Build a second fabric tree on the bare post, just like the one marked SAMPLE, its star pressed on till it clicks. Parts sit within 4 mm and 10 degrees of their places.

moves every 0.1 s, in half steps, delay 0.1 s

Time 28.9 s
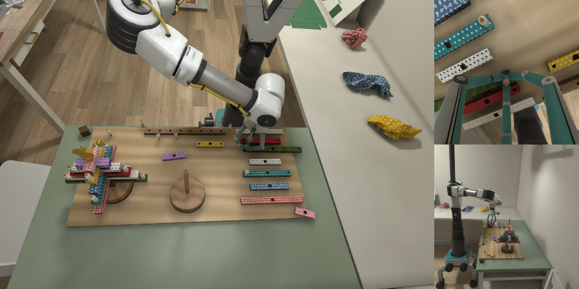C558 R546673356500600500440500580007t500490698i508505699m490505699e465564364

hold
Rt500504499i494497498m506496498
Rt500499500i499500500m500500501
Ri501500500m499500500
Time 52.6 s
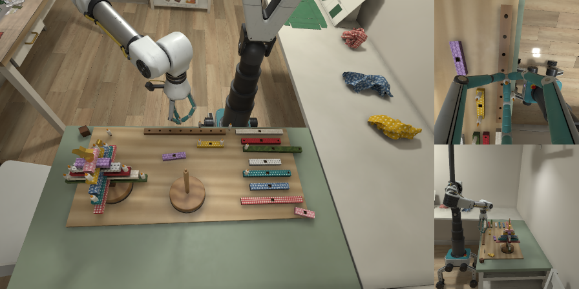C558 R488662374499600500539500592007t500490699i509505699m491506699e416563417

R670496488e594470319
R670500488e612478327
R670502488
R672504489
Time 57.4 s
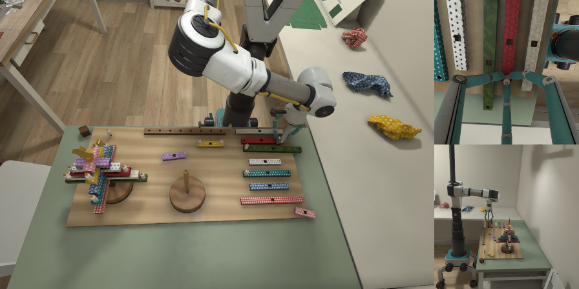C558 R579673366500600500539500592014t500487699i511506700m488507699e497569355

Ri504502500
hold
hold
R501494501
R501484501
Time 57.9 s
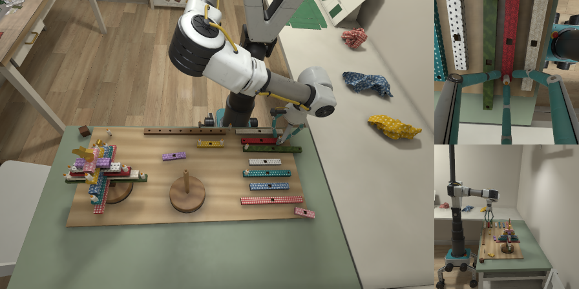C558 R580673366500600500539500592025t500481699i517510700m483509699e498569355

R501464501
R493446501
R479432503
R449430503
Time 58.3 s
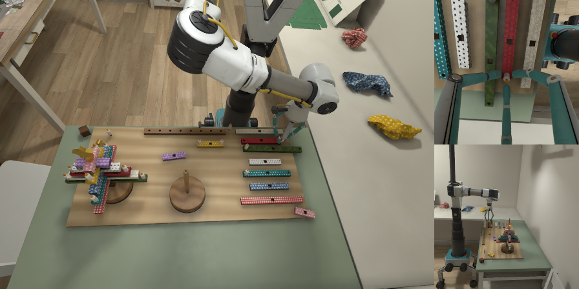C558 R579668366500600500539500592025t500481699i517510700m483509699e495565355

R412436502
R377450502e367462535
R354464501e345468550
R343474503e341474564
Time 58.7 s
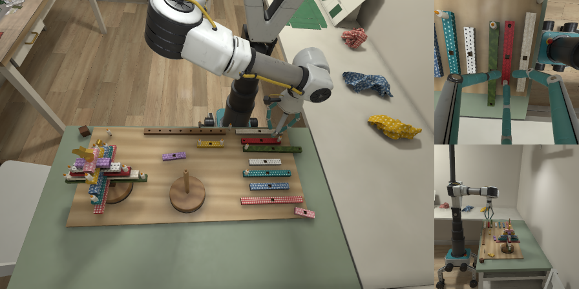C558 R564658366500600500539500592025t500481699i517510700m483509699e476558360

R340484503e338486578
R340488503e339494591
R340490503e342498609
R340494503e350506621
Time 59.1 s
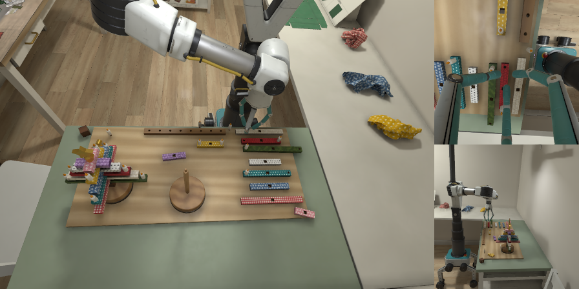C558 R538655366501600500539500592025t500481699i517510700m483509699e450556374

R338498504e358512635
R339500501e373514643
R339502501
R340502503
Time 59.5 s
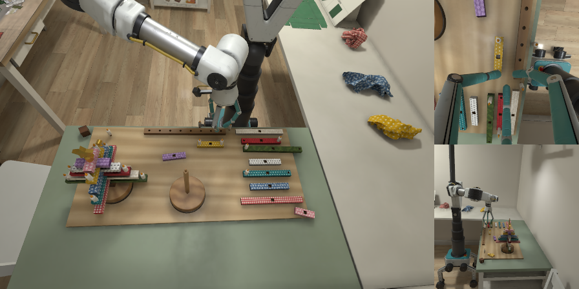C558 R511655366501600500539500592025t500481699i517510700m483509699e428558396

R340504503
R338506504
R337506503
R339508501
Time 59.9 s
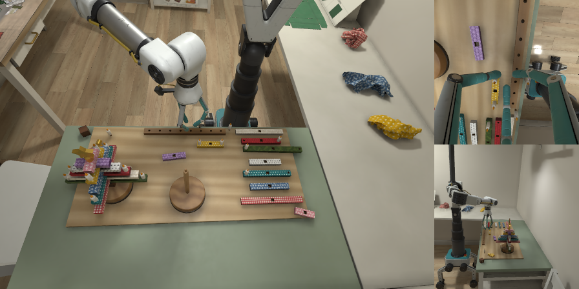C558 R484656365501600500539500592025t500481699i517510700m483509699e415564422

R339508501
R340510503
R338512504
R338512504e496524585
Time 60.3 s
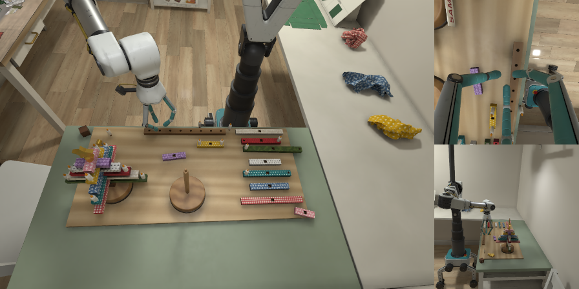C558 R458658365501600500539500592025t500481699i517510700m483509699e411568441

R339514501e498524572
R347514502
R358516502
R381516503
